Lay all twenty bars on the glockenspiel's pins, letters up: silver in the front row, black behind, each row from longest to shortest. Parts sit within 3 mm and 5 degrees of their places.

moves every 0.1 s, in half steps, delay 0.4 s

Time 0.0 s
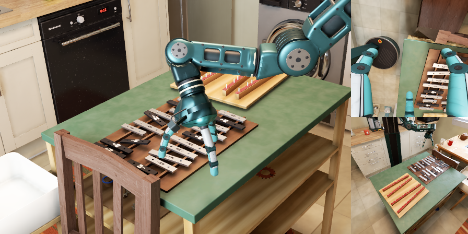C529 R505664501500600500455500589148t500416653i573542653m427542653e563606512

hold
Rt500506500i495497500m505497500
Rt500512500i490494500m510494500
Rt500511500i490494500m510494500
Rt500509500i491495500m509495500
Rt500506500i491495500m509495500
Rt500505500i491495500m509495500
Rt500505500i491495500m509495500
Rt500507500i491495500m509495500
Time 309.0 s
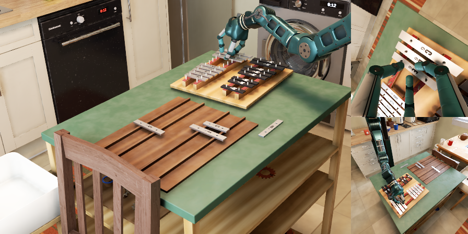C529 R542684711468590529573542446029t500477653i519511652m479512653e606649629

R482480422523486540500
R479488401525486541500
R479494389523490540500
R479498386522496536500
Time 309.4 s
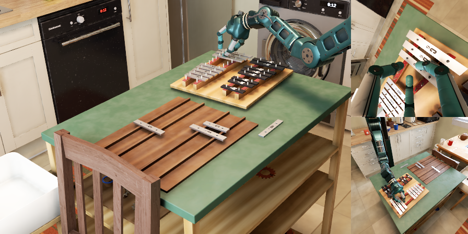C529 R540679708457584533570554453031t500477653i521512653m479512653e609655625

R477498385519504533500
R477494388516508530500
R478488402511512524500
R480482417509514517500
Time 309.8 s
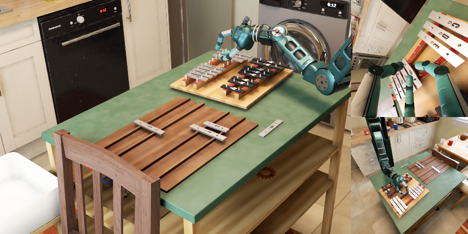C529 R535675689432561541554579470030t500477653i520512653m479512653e618671606

R483484426506516511500
R486490428502516507500
R486498423497516503500
R487508416491516498500
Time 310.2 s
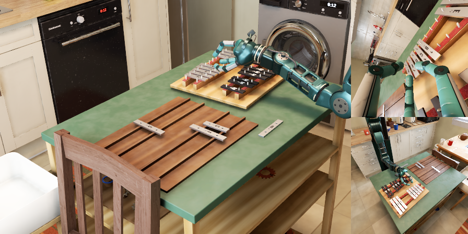C529 R531673666424541551534591478030t500477653i520512653m479512653e625679586

R486518402485516489500
R483518393482516484500
R480514388478512480500
R476506387475506477500
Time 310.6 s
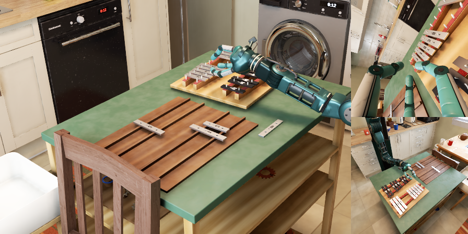C529 R527671650429535561526594477030t500477653i520512653m479512653e629681578

R474500385473502476500
R473498387472498475500
R473498390469494475500
R473502392470490473500
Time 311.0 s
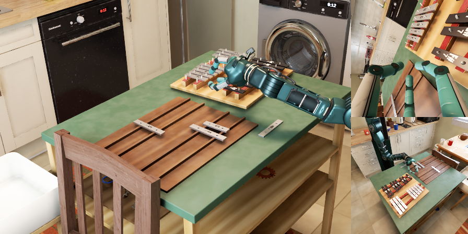C529 R524674627440550563532587462030t500477653i520512653m479512653e627681573

R472508399472488475500
R474516412475490474500
R482528430477492474500
R490536451482492475500
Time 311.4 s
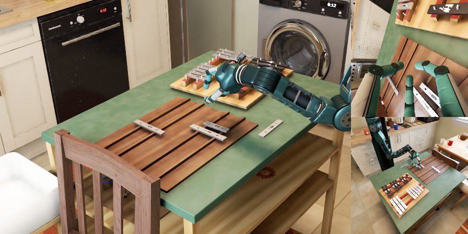C529 R519675602450571550547570446030t500477653i520512653m479512653e614678569

R497536470488496481500
R503528484492498488500
R504516493495500493500
hold
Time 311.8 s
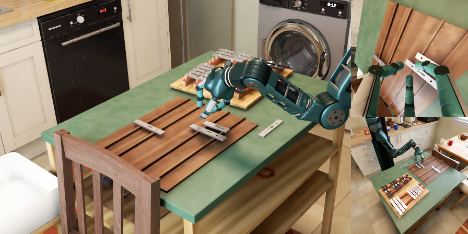C529 R514679582463587532563549439030t500477653i520512653m479512653e602672564

hold
R500514503
R501528501
R501528501
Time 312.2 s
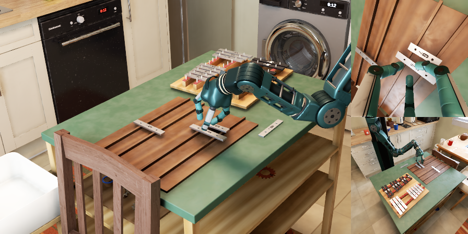C529 R515686577472593525569538438030t500477653i520512653m479512653e599671563

R500518500
R500510500
R500504500
hold
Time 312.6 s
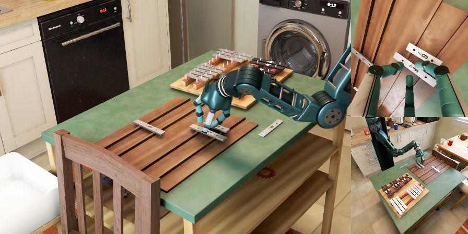C529 R515689578472593525569537437030t500477653i520512653m479512653e601672563

hold
Rt500505500i495497500m505497500
hold
Rt500505500i495497500m505497500
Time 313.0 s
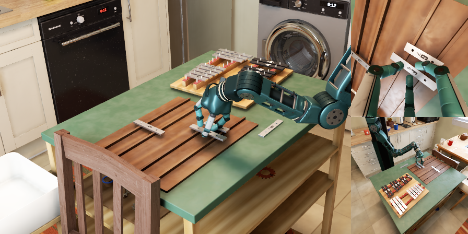C529 R515691578472593525569537438030t500477653i520512653m479512653e602672564

Rt500505500i495497500m505497500
Rt500505500i499499499m501500499
Rt500505500
Rt500505500i500500499m500500499
Rt500505500
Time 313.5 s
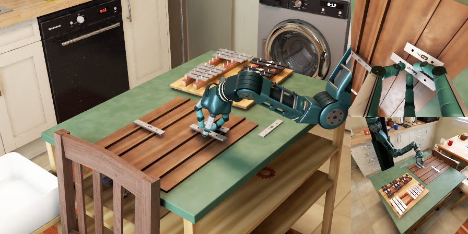C529 R515691578472593525569537438022t500481653i516509653m483510653e602672564

Rt500505500
Rt500505500
Rt500505500
Rt500504498i493496497m507496497
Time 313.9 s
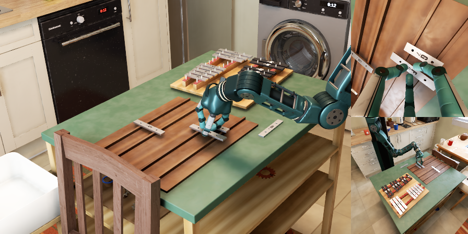C529 R515691578472593525569537438017t500487653i516509653m483510653e602672564

Rt500503497i492495496m508495496
Rt500504497i491495496m509495496
Ri492496497
Rt500503499i491495496m509495496
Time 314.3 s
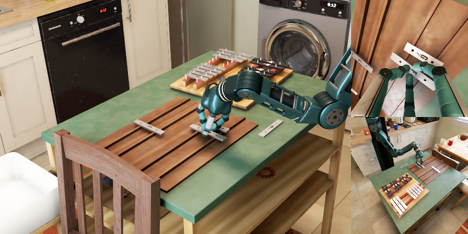C529 R515691578472593525569537438014t500493653i516509653m483510653e602672564

Rt500502499i490494496m510494496
Rt500503499i489494495m511494495
Rt500503499i488493494m512493494
Rt500503498i487492493m513493493
